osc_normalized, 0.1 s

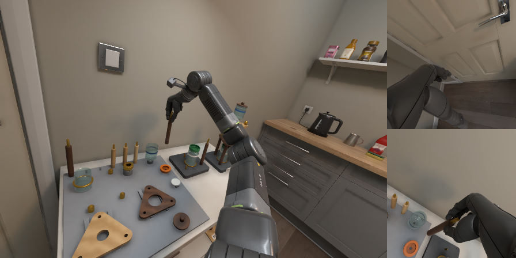R 451 -653 266, 3 0 -100, 87 -50 3, 11, tips 15 33 125, 21 60 127, 4 58 128, -10 41 66, -21 39 60. L 568 79 383, 0 0 -100, -100 0 0, 96, tips 15 12 123, 21 -106 124, 4 -106 125, -13 -107 122, -28 -104 102. Base. Head -68 17. Camera 163 -89 495, 27 -89 -38, -90 -37 23

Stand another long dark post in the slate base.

[-0.070, -0.123, -0.016, 0.000, -0.011, -0.006, 1.00, 0.000, 0.000, 0.000, 0.000, 0.000, 0.000, 0.000, 0.000, 0.000, 0.000, 0.000, 0.000, 0.000, 0.000, 0.000, 0.000, 0.000, 0.000, 0.000, 0.000, 0.000, -1.00, 0.000, 0.000, 0.000, 0.000, 0.000, 0.000, 0.000, 0.000, 0.000, 0.000, 0.000, 0.000, 0.000, 0.000, 0.000, 0.000, 0.000, 0.000, 0.000, 0.000]
